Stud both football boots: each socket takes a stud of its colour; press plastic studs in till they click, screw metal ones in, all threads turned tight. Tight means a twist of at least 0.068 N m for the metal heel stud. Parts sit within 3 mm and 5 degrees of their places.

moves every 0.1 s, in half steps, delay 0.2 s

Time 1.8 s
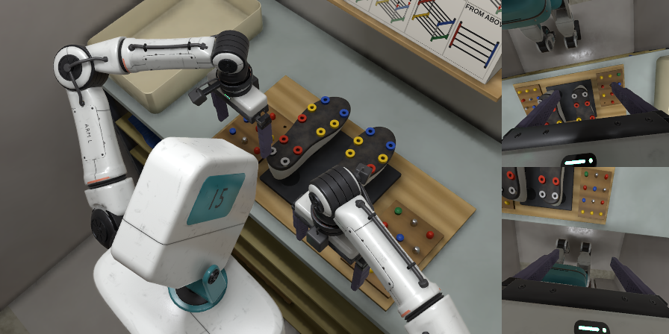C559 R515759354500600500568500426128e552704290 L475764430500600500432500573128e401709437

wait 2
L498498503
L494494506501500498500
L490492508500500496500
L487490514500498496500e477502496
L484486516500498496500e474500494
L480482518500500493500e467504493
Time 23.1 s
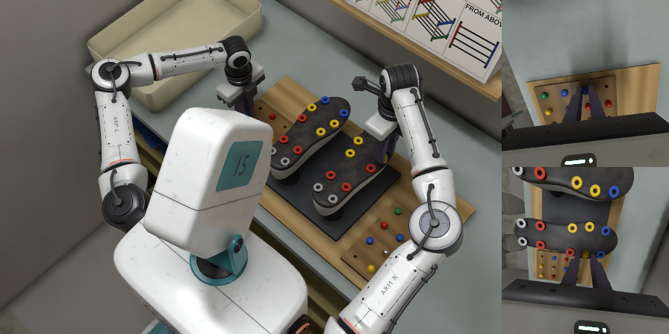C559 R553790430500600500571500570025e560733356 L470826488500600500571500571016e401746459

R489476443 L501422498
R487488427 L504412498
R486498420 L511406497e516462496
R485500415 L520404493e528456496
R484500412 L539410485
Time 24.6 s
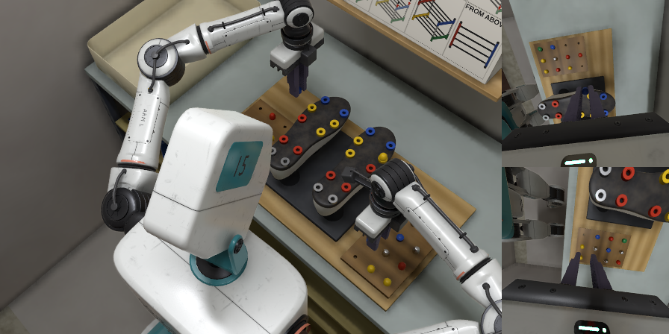C559 R544800377500600500571500570025e582735312 L511784473500600500571500571016e442728452

R500566496 L573504473
R501556498 L559510479
R500544500 L544518484
R500534500 L528522491
R499526502 L514522496
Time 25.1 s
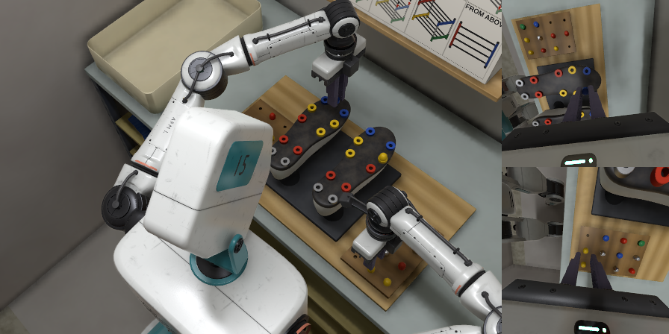C559 R544818375500600500571500570025e584743313 L531785465500600500571500571016e461731443

R499516502 L505518499
R500510500 L500510500
L500506500
hold
hold
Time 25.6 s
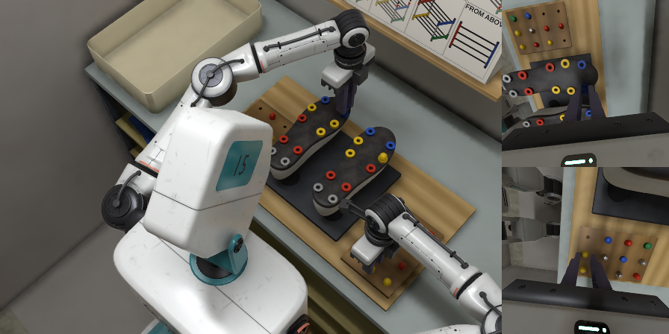C559 R544823375500600500571500570025e584745313 L533790464500600500571500570016e462733443

hold
R500502500 L497504501
R500506500 L497510501e497496501
R500512500 L497512501
R500514500 L500510500
R500516500 L500510500
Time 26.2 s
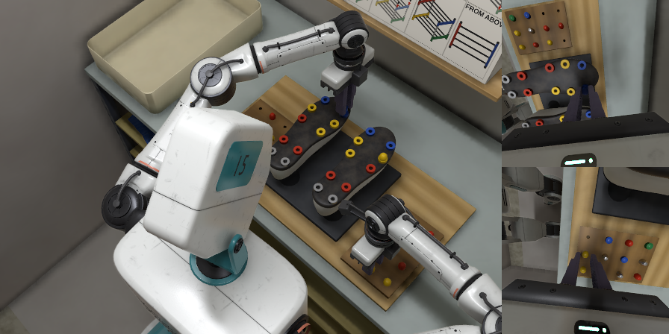C559 R543824375500600500571500570025e584746313 L533792465500600500571500571016e461733444

R500516500e499502506 L500512500
R500514500e499500506 L500514500
R501512503 L500518500
R500510500 L500522500
R502506501 L500530500
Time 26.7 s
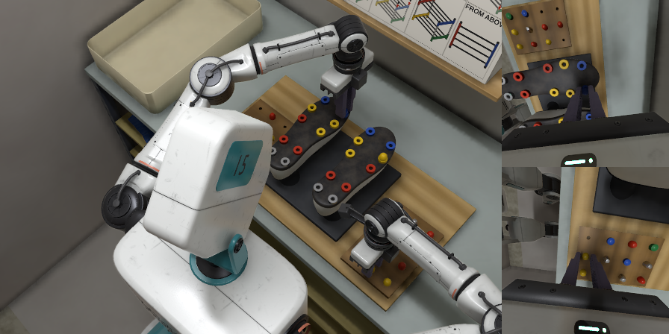C559 R543828375500600500571500570025e585747314 L533794464501600500571499571016e461733444

R502504501 L500536500
R501504503 L500544500
R501504503 L498544499
hold
L498534499
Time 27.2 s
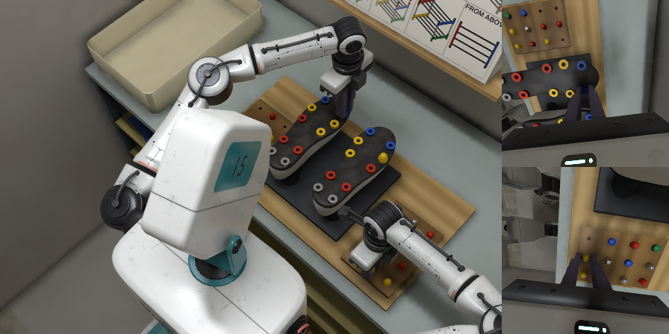C559 R543830375500600500571500570025e585748314 L533794464502600501571498571016e460734445

L498524499
L498514499
L498506499
L498502499
L498496499
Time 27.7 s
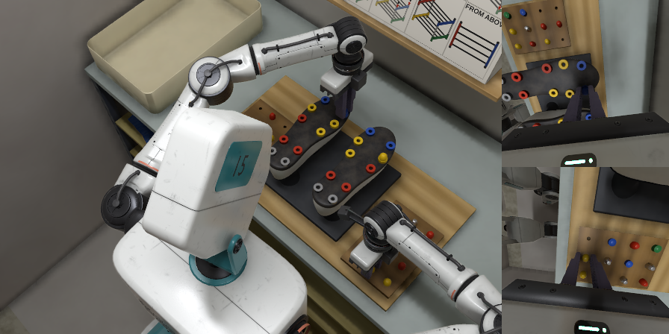C559 R543830375500600500571500570025e585748314 L533794464501600500571499571016e461734445

L498494499
L498490499
hold
hold
hold
hold
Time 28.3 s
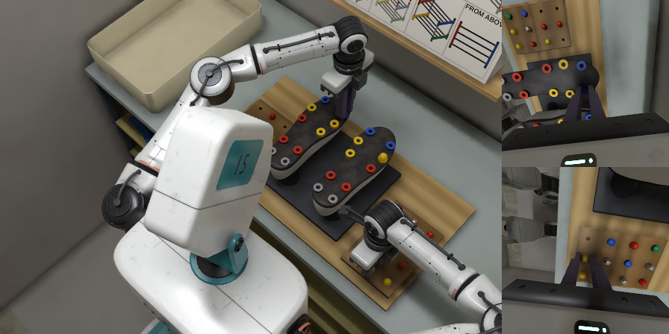C559 R544830376500600500571500570025e585748314 L533794464501600500571500570016e461734445

R499500497
hold
hold
R498500499
hold
R498500499500500500475 L498490499500500500510
L498490499500500500509
hold
L498498499
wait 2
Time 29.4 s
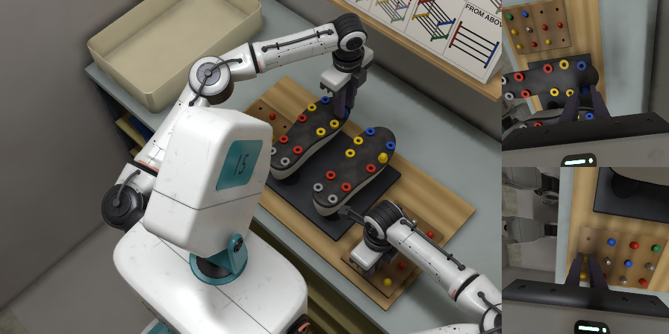C559 R543830375500600500571500570016e585748314 L533792464501600500571499571026e461733444

hold
R500494500 L500494500
R500484500 L498482499
R500470500 L496468500
R498458499 L487462502
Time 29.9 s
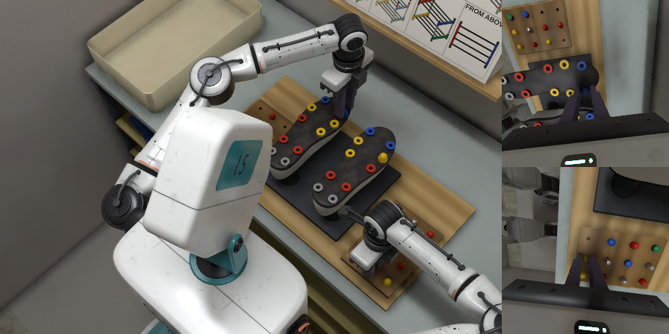C559 R543829375500600500571500570016e585747314 L533792465500600500571500570025e461733444

R500446500 L464466507
R500434500 L437476512e434476529
R499422502e492460493 L415488518e414480536
R498414503 L406496519e403490539
R498408511 L401500519e399496534
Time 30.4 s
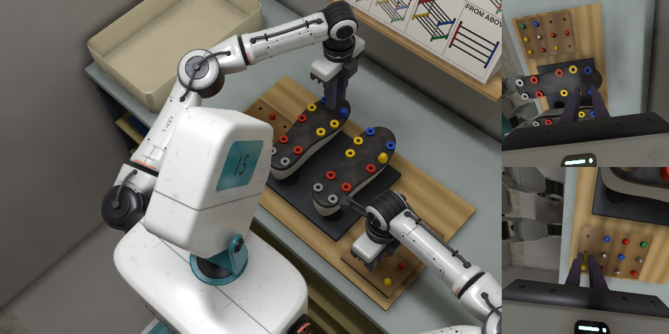C559 R543815375500600500571500570016e583740312 L523784466501600500571499570025e448728449

R497410521 L397500518499500502500
R494418538 L396500520
R491428555 L396500520
R490444573 L396502520e404510506
R488462583 L396504520e409510500
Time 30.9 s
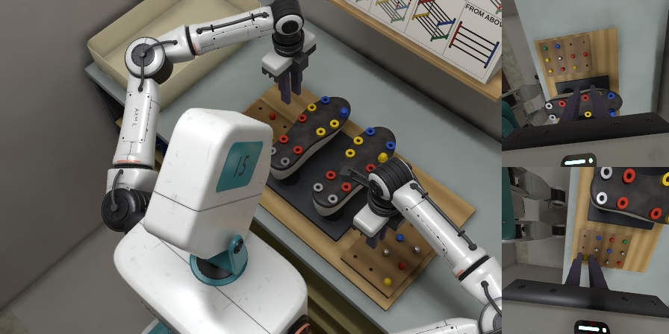C559 R542791382500600500571500570016e579729319 L496784472501600500571499570025e420729456

R487480590 L398516519
R487494594 L406532519
R486500596e457496577 L418556517
R487502594e453496572 L435576513
R489502591 L457588507
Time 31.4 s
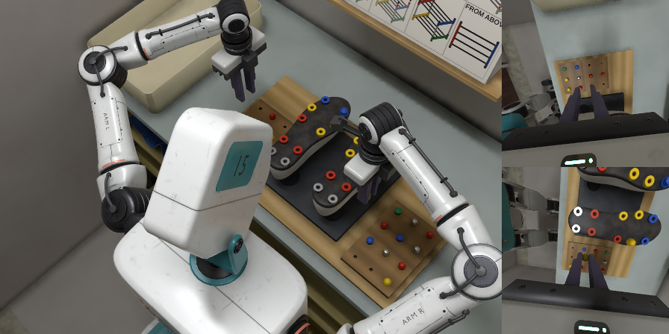C559 R539784405499600499571501570016e569726340 L469789477501600500571499570025e396736455

R489504586 L476588505
R491506578 L489584503
R493508568 L497574501e493516500
R495514553 L500560500
R496522535 L500548500
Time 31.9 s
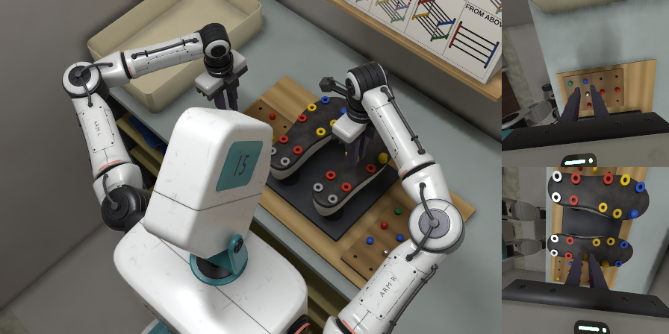C559 R535784428499600499571501570016e555728358 L460812479500600500571500570025e389745455

R498524520 L500536500
R500522507 L500524500
R502514501 L500514500
R500508500 L500508500
R500504500 L500504500
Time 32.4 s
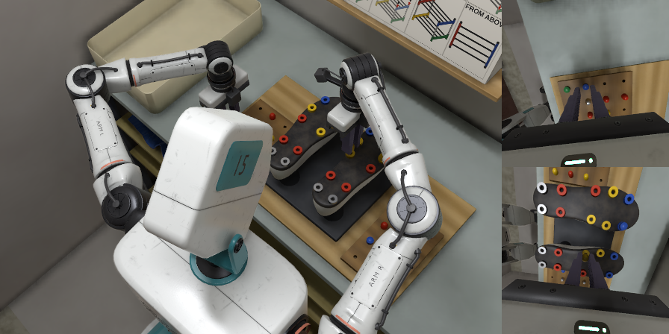C559 R534789435500600500571500570016e552731362 L460822479500600500571500570025e389747455

hold
hold
hold
R500504500 L502502501
R500508500 L502506501
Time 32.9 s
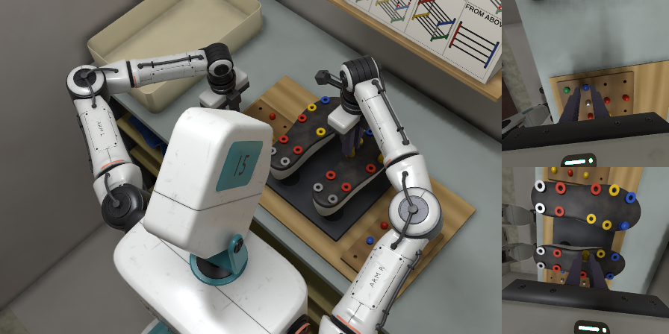C559 R534790435500600500571500570016e552732362 L460823478500600500571500570025e389747455

R502512501 L500510500
R502512501 L500514500
R500510500 L500516500
R500510500 L500516500
R500514500 L500514500
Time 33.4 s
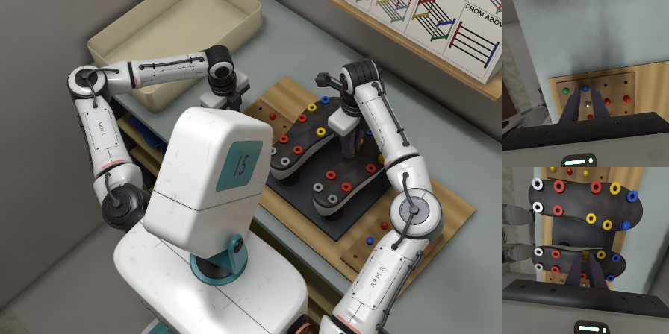C559 R535793435500600500571500570016e553733362 L460826479500600500571500570025e390748455

R498516499 L500512500
R498520499 L500510500
R498528499 L500508500
R500534500e502508501
R500538500 L502504501
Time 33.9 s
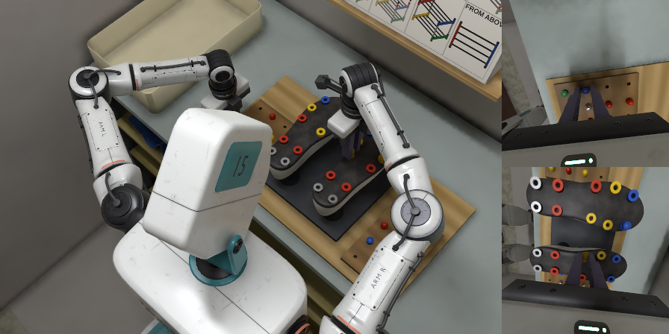C559 R535794435500600501571499570016e554734362 L460829478500600500571500570025e390749456

R500540500
L502504504
R501530498
R501520498
R501512498
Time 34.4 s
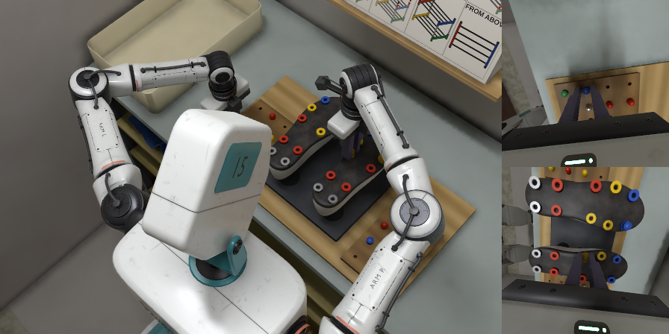C559 R534794435500600501571499570016e554733362 L460830478500600500571500570025e390749456

R501504498
R500498500
R500494500
R500492500
R501488498
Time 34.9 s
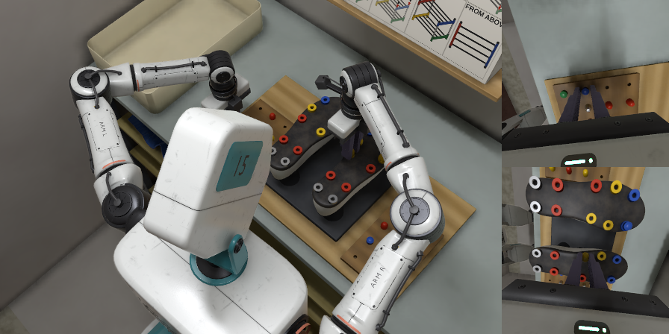C559 R534794435500600500571500570016e553733362 L460830479500600500571500570025e390749456

hold
hold
R501488498501500498510 L498500499500500500475
hold
hold
R499490497498500499500
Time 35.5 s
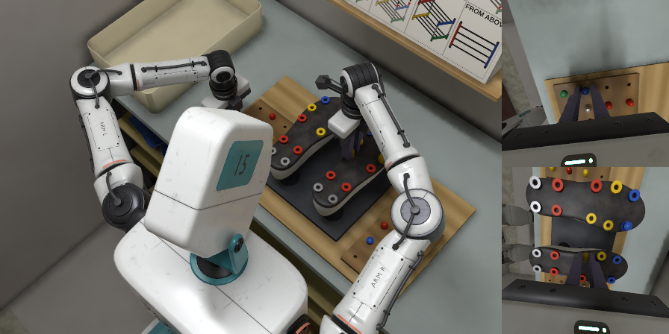C559 R534794435500600501571500570016e554733362 L460830479500600500571500570025e390749456

hold
hold
R500500500 L501494498
R500492500 L501486498
R500482500 L500474500
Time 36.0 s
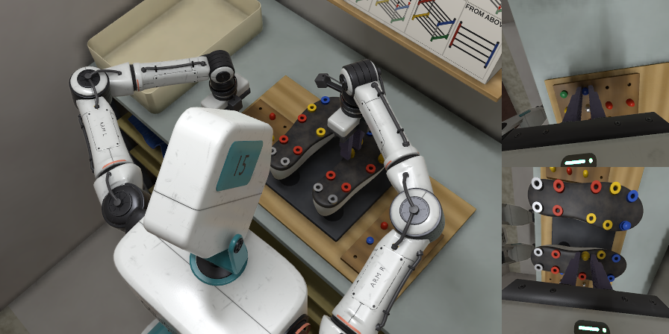C559 R535793435500600500571500570026e553733362 L460830479500600500571500570016e390749456

R501472498 L500462500
R506468490 L500446500e498480496
R515468474 L500430500e496476495
R525474457 L503416499e500474496
R534486446 L505406499e506472497
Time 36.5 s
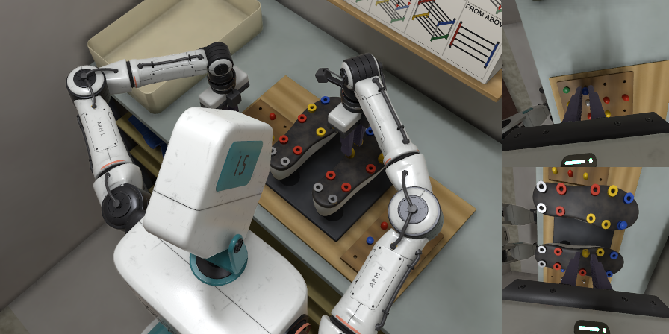C559 R535786433500600500571500570026e554729360 L460819479500600500571500570016e389745455

R538498439 L514402499e519464499
R540504435 L529400498
R540514435e548500438 L550410497
R541526438e544506440 L574428497
R537540445e540516447 L591450495
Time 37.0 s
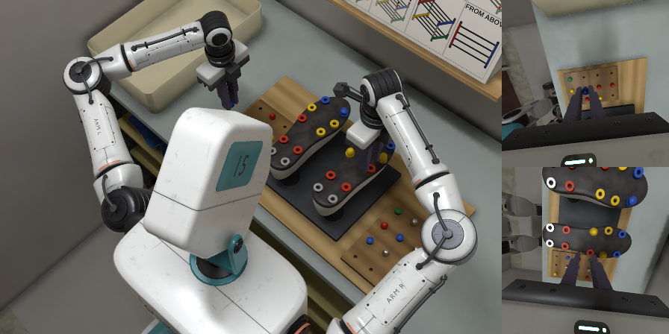C559 R545784418500600501571499570026e568728344 L465793478500600499571500570016e396736455

R530554453e535524456 L603472495
R522564462e527528465 L607490495
R515572474 L610500495
R509574484 L607502495
R507572492 L603500495
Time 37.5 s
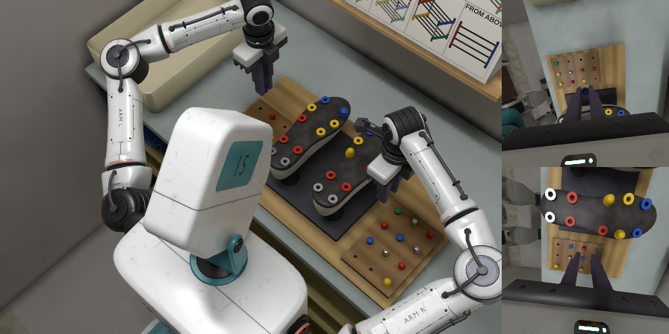C559 R553798405500600500571500570026e577735333 L491784477499600499571501570016e424728456

R505566496 L593500496
R501560498 L583502497
R500550500e502516504 L568508498
R500540500 L552518498
R498530499 L532522500
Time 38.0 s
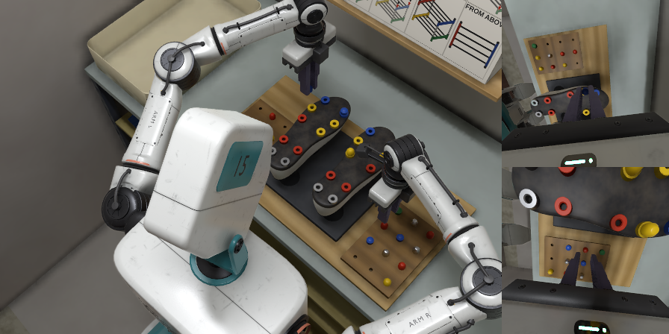C559 R554816403500600500571500570026e579742332 L516784475499600499571501570016e449730450

R497524501 L516524500
R500514500 L504520500
R500508500 L500512500
R500504500 L499504502
L500502500
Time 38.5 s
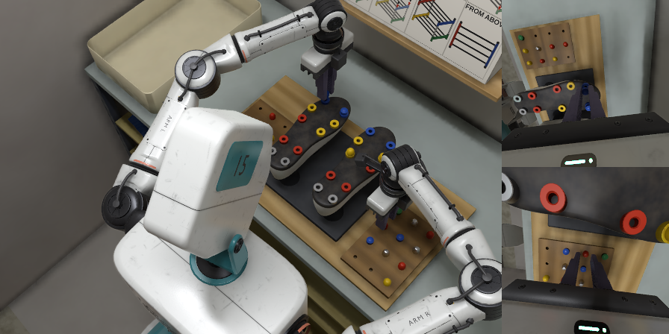C559 R554823403500600500571500570026e579745333 L523789475500600500571500570016e453733449

hold
L500500500
R500500500
R500502500 L500502500
R500504500 L500508500e498496499
R500508500 L500512500
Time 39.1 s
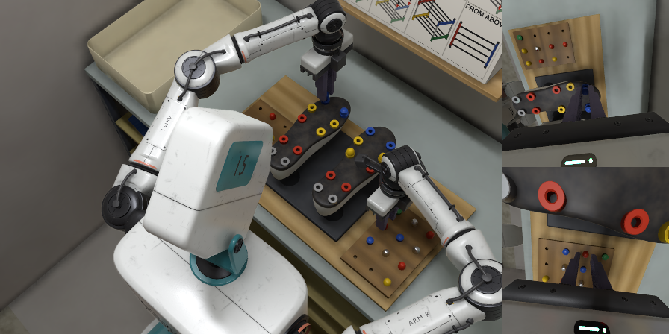C559 R554823403500600500571500570026e579745333 L523790475500600500571500570016e453733449

R502512501 L500510500
R502516501 L500510500
R500516500 L500510500
R498514499 L500512500
R500512500 L500518500
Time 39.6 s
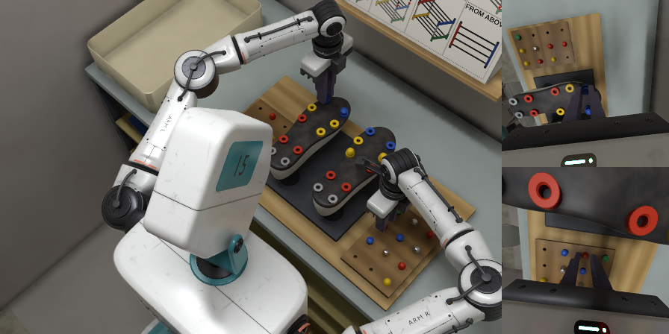C559 R554827403500600500571500570026e579747333 L523793475500600500571500570016e452733449

R501512503 L500522500
R501508503 L500524500
R500506500 L500530500
R502506501 L500536500
L500540500
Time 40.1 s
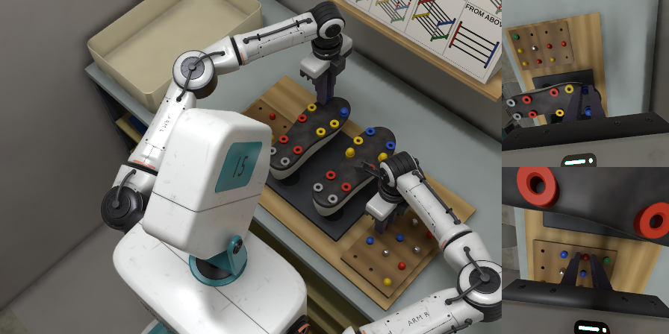C559 R554829403500600500571500570026e579748334 L523793475501600500571499571016e452734450

L500542500
L500536500
R501502503 L501526498
L501518498
L501510498
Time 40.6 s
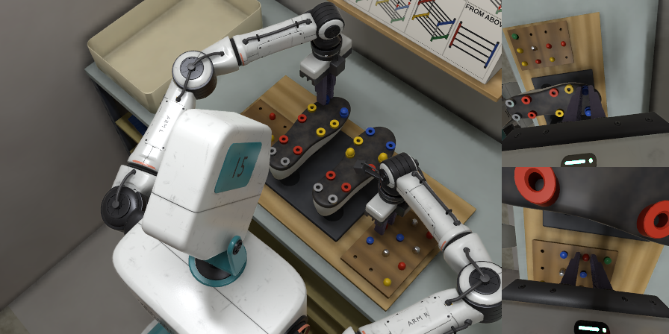C559 R554830403500600500571500570026e579748333 L523794475501600500571499571016e452734450

L501504498
L501500498
L501496498
L501494498
L501492498
hold
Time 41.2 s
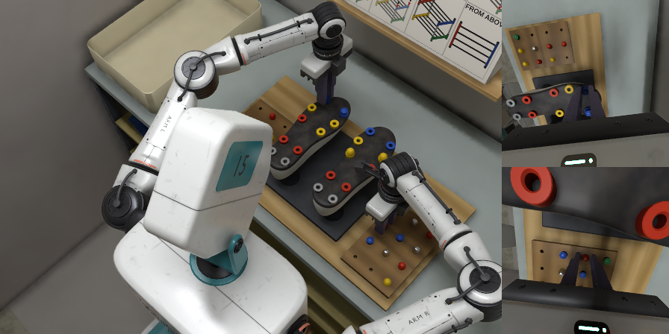C559 R554830403500600500571500570026e579748333 L523794475500600500571500570016e452734450

hold
R500500500500500500474 L501492498500500500510
L501492498500500500509
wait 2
R500502500
hold
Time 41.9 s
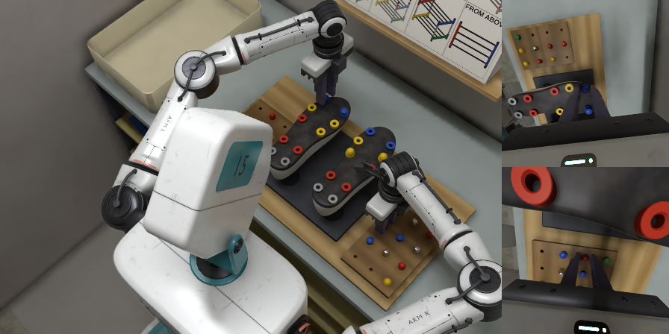C559 R554829403500600500571500570016e579748334 L523792475500600500571500570025e453734449

R500498500 L498498499
R500492500 L498490499
R500478500 L497476501
R500466500 L493464500
R500454500 L476464498e476474502
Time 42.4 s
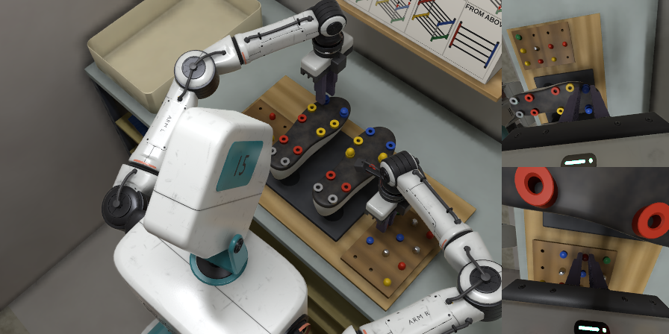C559 R554827403500600500571500570015e579747333 L522790475500600500571500571025e453733449

R499444497 L454472496
R500432500e494460494 L431482492
R499422502 L415494490
R498416503 L408512490
R496414507 L408530490
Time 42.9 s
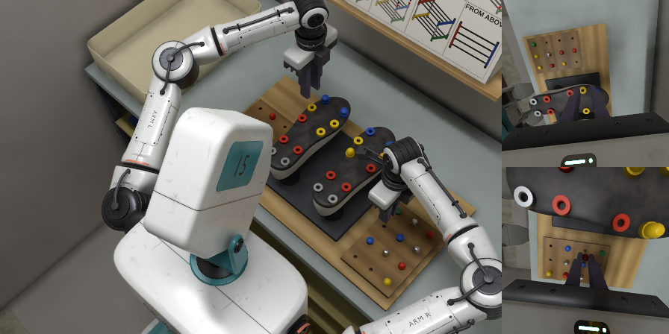C559 R554811403500600500571500570015e578739332 L508784474500600500571500570025e437728453

R493414517 L417550491e409520517
R488416528 L432570493e430526512
R483428541 L454582496e450532510
R476446553 L471588497e469536510
R475468559 L485584498e482532508
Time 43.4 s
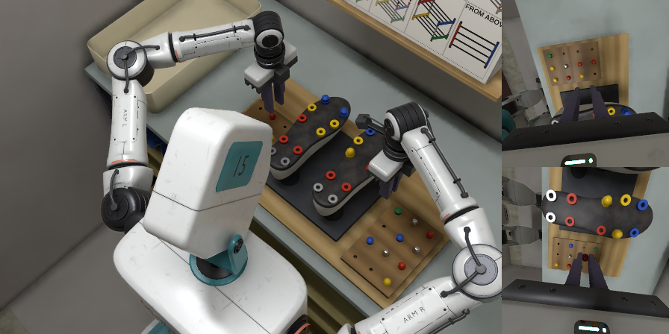C559 R552788409500600500571500570015e572730338 L489799472500600500571500570025e415734458

R475488559 L494578499e496528507
R480506551 L498564499
R486520536 L500552500
R492524521 L500540500
R498524508 L500530500
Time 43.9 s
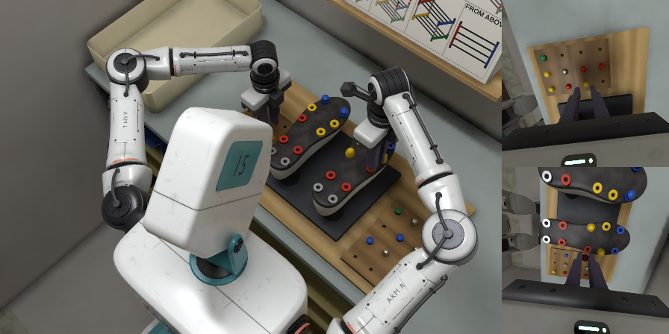C559 R546786423500600499571500570015e563729351 L486818471500600500571500570025e413742460

R499518502 L500518500
R500510500 L500510500
R500504500 L500504500
L500502500
hold
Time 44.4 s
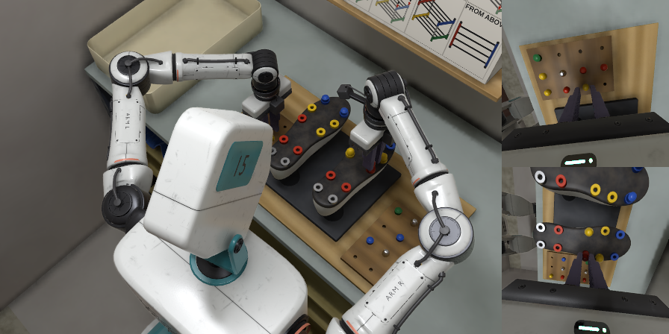C559 R545790424500600500571500570015e563731352 L486823471500600500571500570025e413744460

hold
R501502498 L502500501
R504500498 L504500500500502500500 B500500502
R505500496 L506500497 B500500505
R506500494500502500500 L508500498 B500500509
R507500492 L511500497500502500500 B500500513
R511500490500504500500 L515500497500504500500 B500500516
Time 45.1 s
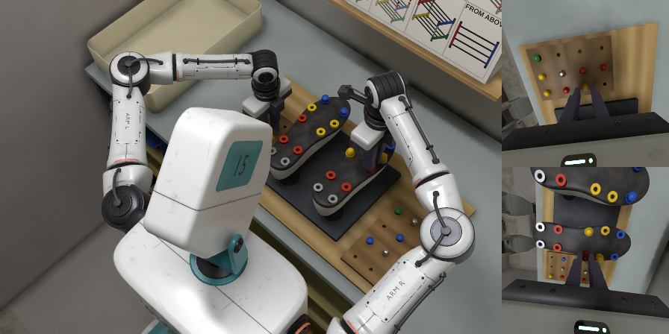C559 R545790424500600500571500571015e564731352 L486823471500600500571500571025e413744460

R513500486500506500500 L521500496500504500500 B500500518
R517500482500506500500e513494482 L526500495500506500500 B500500520
R521500480500506500500e515492479 L530500492500506500500 B500500521
R522500478500506500500 L535500492500506500500 B500500521
R523500476500508500500 L537500492501508498500 B500500521
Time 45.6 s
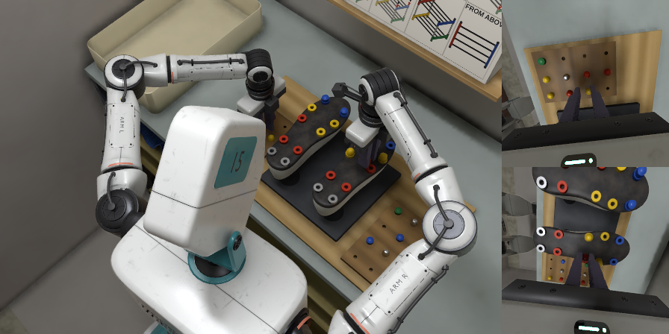C559 R543790427500600500569500572015e566730356 L483823472500600500569500572025e410744457

R526500476500508500500 L537500492501508498500e535494500 B500500520
R524498475498508499500 L537500492500508500500 B500500519
R523500476498508499500 L536498493500508500500 B500500517
R521500480500506500500 L532500493500508500500 B500500514
R520500482499506502500 L529500494500506500500 B500500510
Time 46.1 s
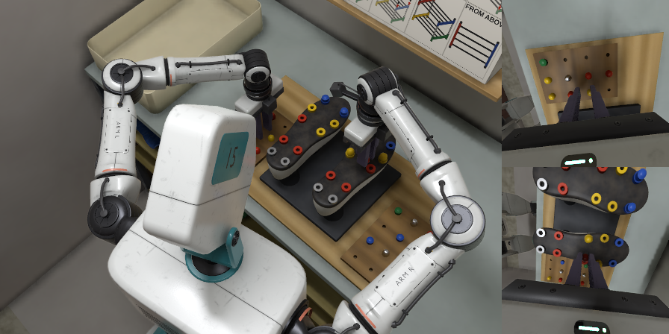C559 R542790427501600500569500573015e570730357 L482823472500600500569500573025e411743454

R517500482 L526500495500504500500 B500500506
R513500486500504500500 L521500496500504500500
R511500490 L516500496500504500500
R508500493500502500500 L511500497
R505500496 L505500499
